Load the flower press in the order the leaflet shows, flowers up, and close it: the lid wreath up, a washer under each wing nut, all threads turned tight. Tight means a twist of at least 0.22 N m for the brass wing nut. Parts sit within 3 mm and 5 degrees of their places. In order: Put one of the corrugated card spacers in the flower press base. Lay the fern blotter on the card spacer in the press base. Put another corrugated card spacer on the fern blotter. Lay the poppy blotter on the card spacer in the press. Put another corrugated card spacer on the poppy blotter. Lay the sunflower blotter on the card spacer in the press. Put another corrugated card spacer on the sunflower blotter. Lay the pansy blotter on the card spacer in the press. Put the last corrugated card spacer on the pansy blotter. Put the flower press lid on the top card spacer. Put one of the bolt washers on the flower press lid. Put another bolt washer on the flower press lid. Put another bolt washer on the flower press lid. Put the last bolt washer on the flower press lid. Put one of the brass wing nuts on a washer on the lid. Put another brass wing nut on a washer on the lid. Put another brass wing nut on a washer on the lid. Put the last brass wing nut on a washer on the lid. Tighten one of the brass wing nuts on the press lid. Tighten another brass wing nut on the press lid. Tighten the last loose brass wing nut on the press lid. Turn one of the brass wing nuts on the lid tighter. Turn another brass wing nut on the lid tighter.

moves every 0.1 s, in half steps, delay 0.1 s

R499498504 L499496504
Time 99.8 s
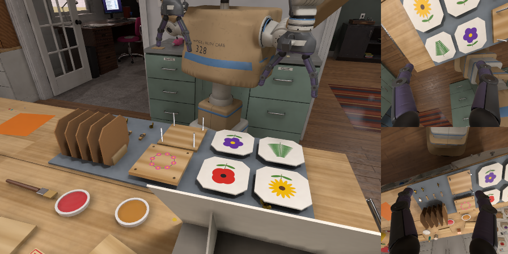C530 R483540469500600500579500439126t500426646i500574647e474474528 L567556406500600500421500561126t500575646i500426647e612484435

R491498503499494498500 L494498502500494500500
R476496504496486495500 L487498498501484502500
R451494506492470490500 L470500493504468501500
R427494510489452485500 L454500488507450502500
R398504518481436481500 L431506483509428501500e431498483
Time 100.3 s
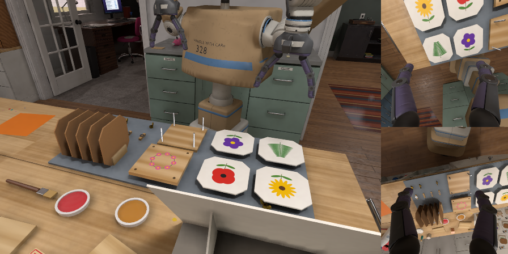C530 R477539469505600497588494453126t500426646i500574647e468473530 L562557404499600503412498547126t500575646i500426647e609484434

R380516526474422479500 L415514480511412501500e415504480
R374532539465414478500 L405520481513408500500
R378550550455412479500e365552588 L404526486513410502500e413530474
R391564558448416484500e365580594 L417526492513422500500e427528483
R408570565444422490500e380598595 L436522498511440501500e443526488
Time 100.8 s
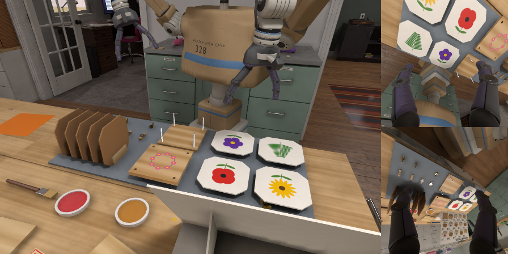C530 R446548477533593481592474529126t500426646i500574647e435479549 L539562400494599512404498471126t500575646i500426647e588487428

R431570564444434496500e409596594 L458516500506460500500
R453562556449448498500e436590585 L477508501504478501500
R472546543458464501500e460572564 L492502503501490502500
R485532530472476503500e476554542
R493518517484486501500
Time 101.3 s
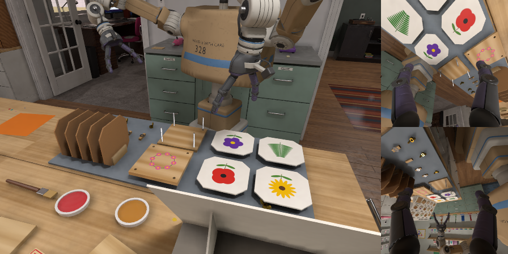C530 R432564491550578463564496576126t500426646i500574647e413502573 L530566399491599515416500446126t500575646i500426647e579491426

R498504507
R501498502498500501500
hold
L503498501
hold
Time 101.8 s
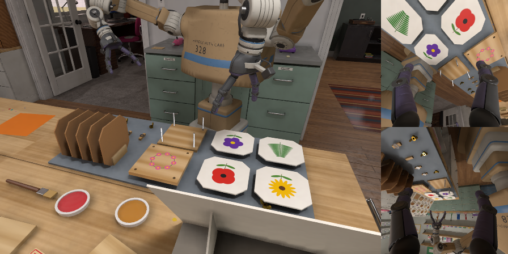C530 R431566492551577461561500579126t500426646i500574647e411507577 L530566399491599515415500447126t500575646i500426647e580491426

hold
hold
L503498503
R505494503 L506496504
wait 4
Lt500505497i500495497
Lt500515491i500485492
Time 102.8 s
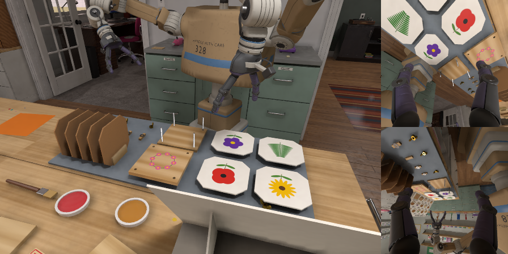C530 R431565492551577461561500579126t500426646i500574647e412506577 L531565399491598515415500447126t500575646i500426647e580491426

Lt500523484i500476486
Lt500523483i500476485
Li500484488
Lt500506494
hold
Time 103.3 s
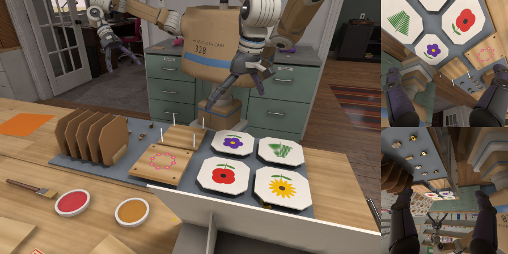C530 R431565492551577461561500579126t500426646i500574647e412506577 L531565399491599515415500447126t500601628i500400631e580491426

hold
hold
Rt500495497i500506497
Rt500485491i500516492
Rt500477484i500524486
Rt500477483i500523485
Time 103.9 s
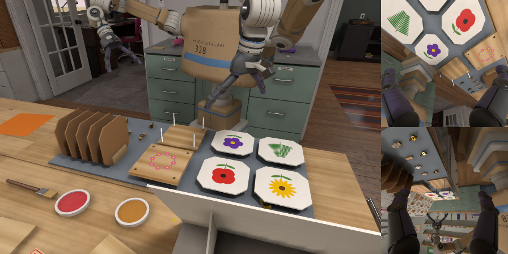C530 R431565492551577461561500579126t500417641i500583643e412506577 L531565399491599515415500447126t500602626i500398629e580491426

Ri500515488
Rt500494494i500508493
hold
hold
B501499501
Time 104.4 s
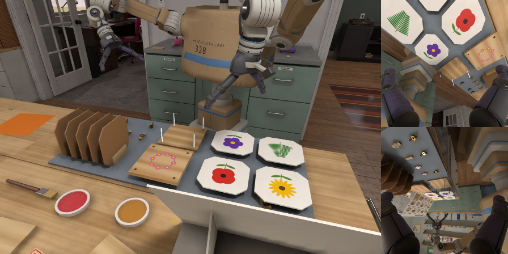C530 R431565492551577461561500579126t500398626i500602629e412506577 L531565399491599515415500447126t500602626i500398629e580491426

B505492510
B512481526
B520469542
B527459554
B532453562
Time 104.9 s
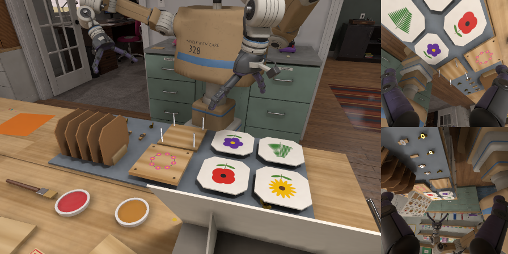C530 R424565483554577465554500584126t500398626i500602629e400506568 L532566400489598514421500439126t500602626i500398629e578491430

B534451565
B532453563
B527460554
B521468542
B513481525
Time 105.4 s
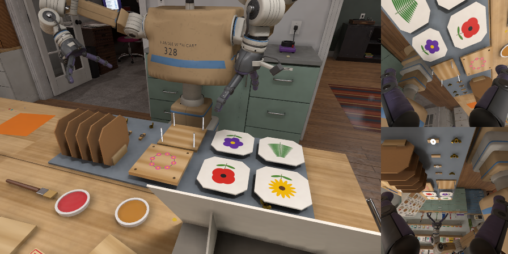C530 R409566460560577478535500594126t500398626i500602629e367506537 L532565401487599511435500424126t500602626i500398629e572491441

hold
hold
hold
hold
hold
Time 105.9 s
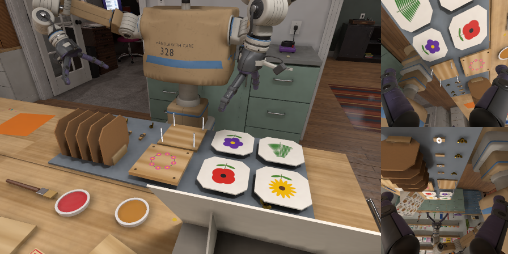C530 R408565456561577479532500595126t500398626i500602629e361506530 L533565402486598511438500422126t500602626i500398629e571491443

hold
hold
hold
R493506492t500510508i500489506 L512510504501496502500t500490508i500511506
R480516479499500498500t500512510i500487508 L524524509502490506500t500488510i500513508
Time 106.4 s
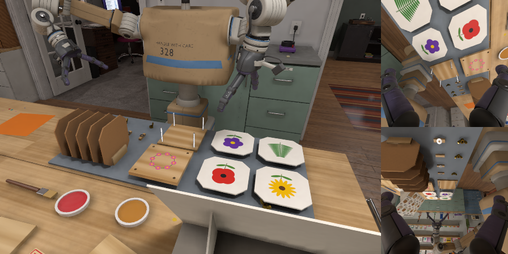C530 R408566456561577479532500595126t500398626i500602629e362506530 L533566402486598511438500422126t500602626i500398629e570491443

R466528461501502496500t500512510i500487508 L542544513503484509500t500488510i500513509
R452540446501502496500t500502501i500498502 L558562516505478515500t500498501i500503502
R442552435500502494500t500508505i500486507 L572576518508472518500t500491505i500515507
R438556428498504494500t500502501i500496502 L577582520510470518500t500498502i500505503
R439560426498504494500t500511506i500483507 L577582522510472516500t500490506i500517508
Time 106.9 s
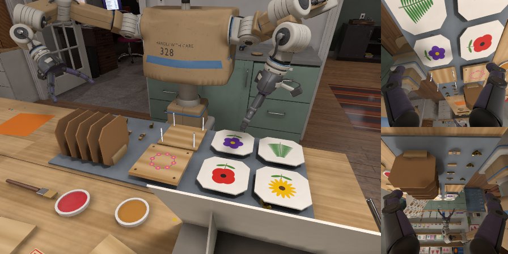C530 R396576442565573480533497594126t500412637i500586639e365510517 L546581405473596512455498411126t500587637i500416639e591502443

R444560428498502494500t500501501i500502500 L575576523508478512500t500500501i500497500
R464562432496500495500t500503502i500494503 L571570522505484509500t500495503i500506503e556564523
R490560438492498496500t500499501i500504500 L561558519502490506500t500500501i500495498e538554519
R512550456492498496500t500498500i500504499 L545538514501496502500t500502499i500495497e521532512
R519538470493498498500i500505498 L529522511e508520504
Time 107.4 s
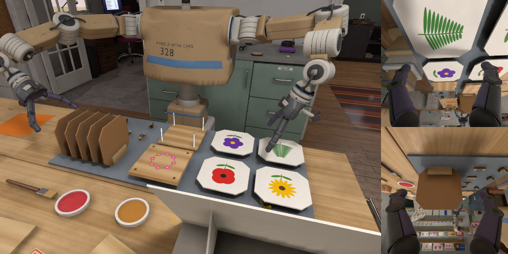C530 R387592424569570479531498595126t500416640i500581642e378529493 L564600410462592512469500405126t500583641i500421643e610519451

R514520487 L513508506i500496498e499506498
R508508497 L503500503
R503500503497502499500
hold
hold
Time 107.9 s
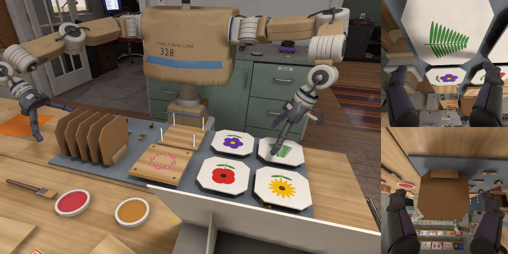C530 R390596420569568477531500595126t500414640i500585640e383537489 L567602410463592512469500405126t500586639i500415640e612521452

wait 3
R501498510 L496496501
hold
L497496503
R502496506
hold
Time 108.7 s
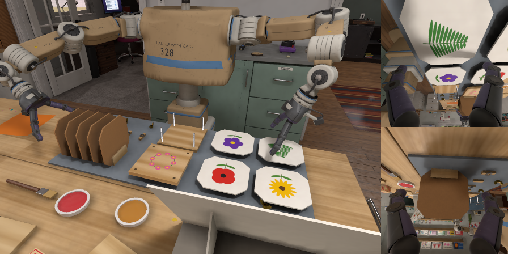C530 R390596421570568477531500595126t500414640i500585640e382536490 L566602410463592512469500405126t500586639i500415640e612521452

R504498505
R510504503
R519510500
R530518496
R539526491
R541526490
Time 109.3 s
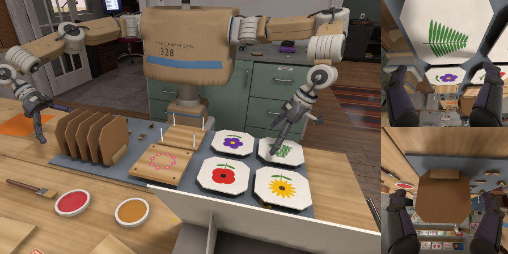C530 R392598420569568477531500595126t500414640i500585640e383537489 L566602410463592512469500405126t500586639i500415640e612521452

R537522492500498500500t500509505i500493504
R523514499t500514506i500487506
R511506502
Rt500502501i500499500
Ri500496502 L499496503
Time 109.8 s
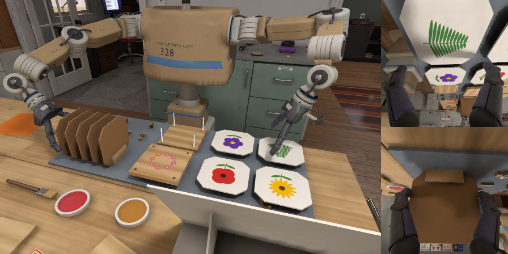C530 R401604417570568478530500595126t500424644i500578644e386540487 L566602410463592512469500405126t500586639i500415640e612521452

Rt500501500i500494502
Rt500503501i500493503
Rt500505502i500492503
R501496504t500507503i500491504
R501492504
R501486504
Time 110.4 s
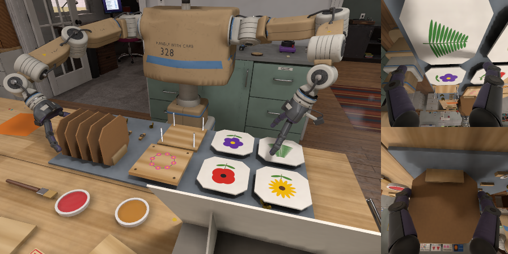C530 R401604417570568478530500595126t500424645i500577644e386540487 L566602410463592512469500405126t500586639i500415640e612521452

R500468506
R500454506
R500458506
R501468508
R501468516504504499500
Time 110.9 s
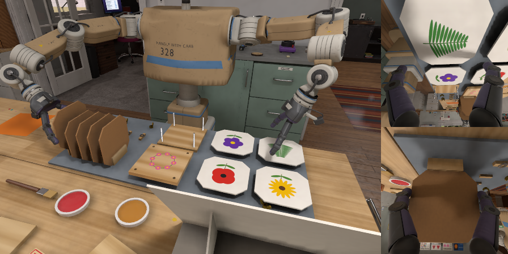C530 R400597417570568478530500595126t500424645i500577645e384534489 L566602410463592512469500405126t500586639i500415640e612521452

R504460530508508499500
R507452552515512499500
R515446569522520497500
R524450576533532493500
R535460573542542488500
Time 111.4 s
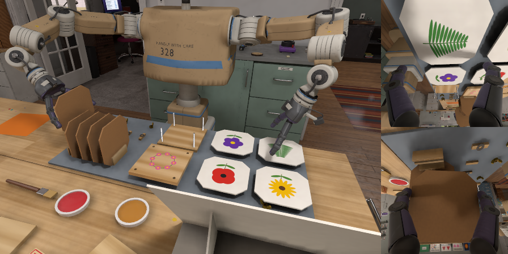C530 R403585428568570477543488589126t500424645i500577645e373522500 L566602410463592512469500405126t500586639i500415640e612521452

R546472562553552482500
R556480553561560479500
R561486549564564478500e482516529
R563486548564566476500
R563484548564566476500
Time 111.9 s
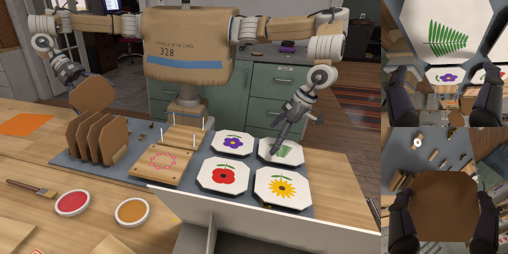C530 R416580443566571478573444539126t500424645i500577645e363524515 L566602410463592512469500405126t500586639i500415640e612521452

R562486545564564476500
R563490538566566476500
R567494528564566478500
R572500514563566479500
R578508499564568478500e519510456
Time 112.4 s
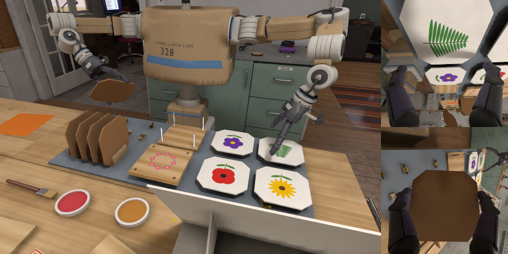C530 R433578452566571478559432457126t500424645i500577645e361528518 L566602410463592512469500405126t500586639i500415640e612521452

R579514490564568478500
R580516486563568481500
R581518483561568481500
R578522482560566484500
R576530483553560488500
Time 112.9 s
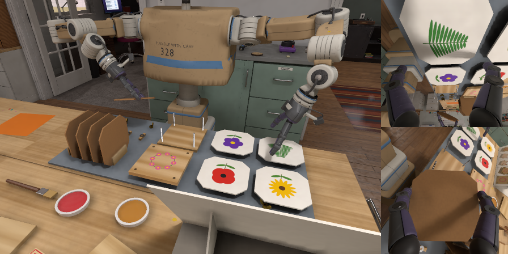C530 R454582449565573479505468405126t500424645i500577645e368532504 L566602410463592512469500405126t500586639i500415640e612521452

R573538484544550493500
R558536485529536499500
R542532488520524502500
R525522494511514502500
R512510498
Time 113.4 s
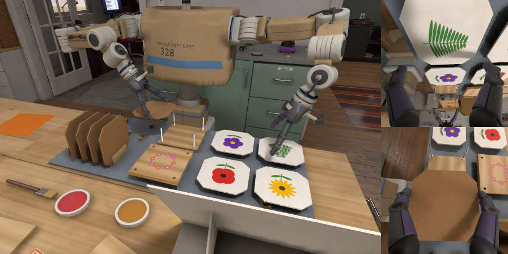C530 R470592444560577481470499405126t500424645i500577645e382537490 L566602410463592512469500405126t500586639i500415640e612521452

R503502501500502500500
hold
hold
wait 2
R498496501
R496496499
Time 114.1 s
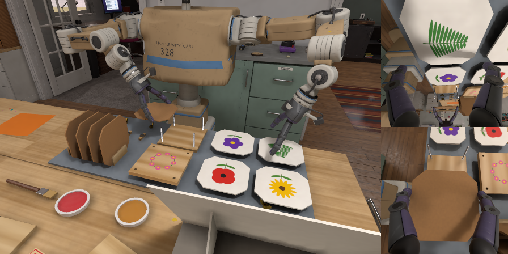C530 R471593444560578480469500405126t500424645i500577645e384538488 L566602410463592512469500405126t500586639i500415640e612521452

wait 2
R499498503
hold
B501503500
B502513501
B503526502
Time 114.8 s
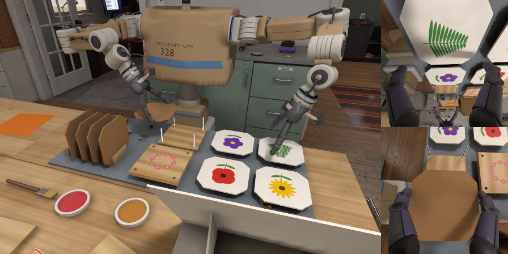C530 R471593443560578480469500405126t500424645i500577645e385538488 L566602410463592512469500405126t500586639i500415640e612521451

B504532502
B503529501
hold
hold
hold
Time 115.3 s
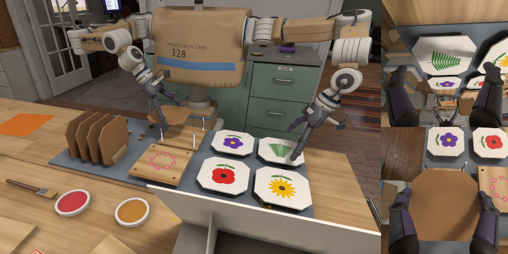C530 R484593437559578481469500405126t500424645i500577645e396538483 L580603405462592512470500405126t500586639i500415640e624521447

hold
hold
hold
hold
hold
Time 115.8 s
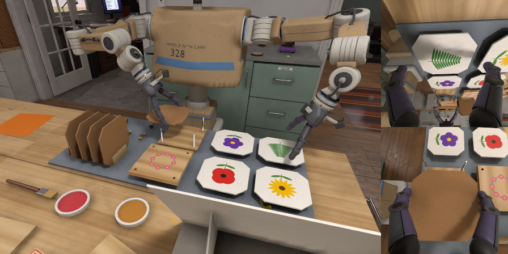C530 R483593438560578481469500405126t500424645i500577645e396538483 L579602405463592512469500405126t500586639i500415640e624521447

Rt500506503i500492503
hold
hold
R512500498 L495506504
R526502495 L491516505
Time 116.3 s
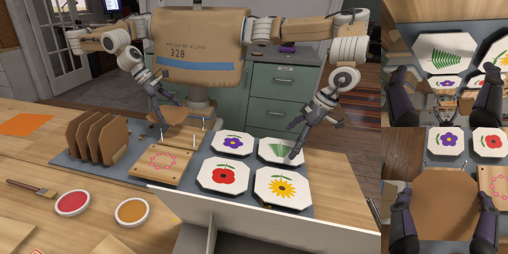C530 R483593438560578481469500405126t500424646i500577645e396538483 L578602405463592512469500405126t500586639i500415640e624521447

R545506489499500503500 L485528505e494518489
R556510485 L481536506t500493505i500506504e492524488
R549508488499500503500 L485532507t500487507i500512507
R535506492 L487522506t500486506i500512506
R516510499 L493508504t500497501i500502501
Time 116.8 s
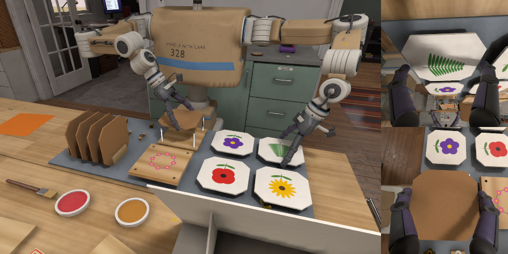C530 R495595434559579481470499405126t500424646i500577645e406539476 L575611406463592512469500405126t500577644i500422644e623525445

R503522501 Lt500499500i500506502
R499536503 Lt500498501i500509503
R499546503 Lt500496502
R499550503 Lt500495503i500508504
R499546503
